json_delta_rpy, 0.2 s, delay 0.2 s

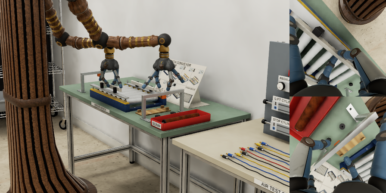R 604 -394 983, 0 0 -100, 0 100 0, 67, tips 0 -43 179, 146 0 158, 0 43 179, -146 0 157. L 475 38 932, 0 0 -100, -100 0 0, 5, tips 0 13 178, 141 0 162, 0 -12 178, -140 0 162. Base. Camera -933 -2466 1568, 54 80 -24, 83 -56 0

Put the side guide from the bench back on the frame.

{"left": {"position": {"x": 2.1, "y": 2.8, "z": -0.8}, "grip": 0.00, "middle": {"middle_x": 0.5, "middle_y": -0.3, "middle_z": 1.3}}}
